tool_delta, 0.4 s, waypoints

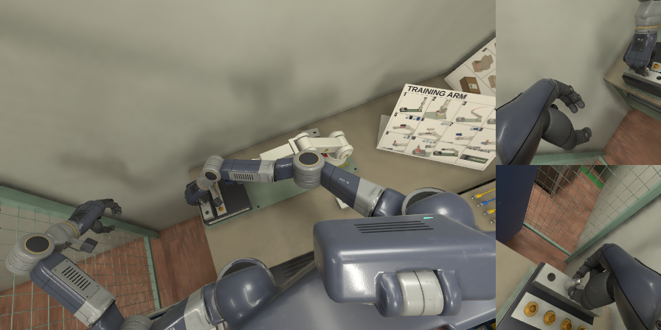R -303 924 249, 1 100 -2, -94 0 -34, 3, tips 15 33 124, 16 57 126, 7 45 63, -10 43 56, -22 42 51. L -512 702 144, 0 100 0, -10 0 -100, 34, tips 15 -22 124, 24 -71 125, 6 -71 125, -10 -40 66, -21 -39 60. Base. Camera 1065, -12 91 40, 99 13 0

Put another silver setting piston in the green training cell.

R499500503500500500497t500503499i500497499m500500500r500499501l500500500 L500500500500500500501t500500500m500500500r500500500l500500500 B500500500
